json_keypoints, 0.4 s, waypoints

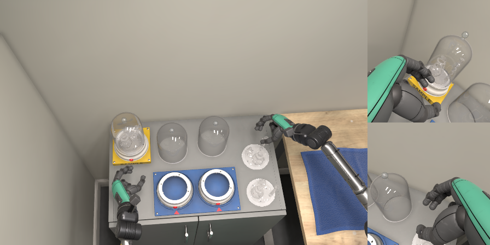R 603 -193 202, 3 55 -83, 100 -7 -1, 36, tips 15 21 124, 23 72 126, 6 72 125, -10 40 66, -21 39 60. L 576 263 171, 60 -61 -52, -71 -70 0, 36, tips 15 -21 124, 24 -72 125, 6 -72 125, -10 -40 66, -22 -39 60. Camera 136 219 1406, 43 -12 -90, -25 -97 1
{"right": {"points": [598.5, -259.6, 301.6, 574.7, -191.5, 201.7, 630.5, -195.4, 201.4], "thumb": [15.2, 21.1, 124.2], "index": [23.4, 72.2, 125.8], "middle": [5.9, 72.0, 125.4], "ring": [-10.0, 40.0, 66.2], "little": [-21.4, 39.3, 59.6]}, "left": {"points": [504.2, 336.5, 233.1, 556.4, 243.5, 171.2, 596.4, 282.9, 171.2], "thumb": [14.7, -21.0, 124.0], "index": [23.6, -72.1, 125.2], "middle": [6.0, -72.2, 125.5], "ring": [-9.7, -40.3, 65.7], "little": [-21.6, -39.0, 59.6]}}

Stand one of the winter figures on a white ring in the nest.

{"right": {"points": [607.0, -344.8, 242.0, 581.6, -266.3, 150.4, 637.5, -267.4, 151.0], "thumb": [15.4, 21.6, 123.7], "middle": [5.9, 72.2, 125.5], "ring": [-10.0, 40.1, 65.6], "little": [-20.8, 39.4, 59.1]}, "left": {"points": [504.4, 336.3, 233.2, 556.7, 243.4, 171.3, 596.5, 282.7, 171.3], "thumb": [14.8, -21.1, 124.0], "index": [23.5, -72.1, 125.2], "middle": [5.9, -72.2, 125.5], "ring": [-9.8, -39.8, 65.3], "little": [-21.4, -39.0, 59.6]}}
